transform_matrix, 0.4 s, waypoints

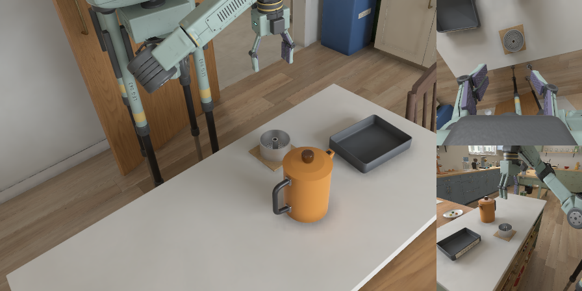R 555 191 296, -1 0 -100, -5 -100 0, 83. Base. Camera 1391 -292 854, -71 25 -66, 42 90 -12
matrix: 0.999 -0.047 -0.008 0.555 -0.047 -0.999 0.001 0.191 -0.008 -0.001 -1.000 0.296; gripper: 0.083
base: 0.000 0.000 0.000

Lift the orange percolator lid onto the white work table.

matrix: 0.995 -0.102 -0.002 0.700 -0.102 -0.995 0.001 0.158 -0.002 -0.001 -1.000 0.279; gripper: 0.046
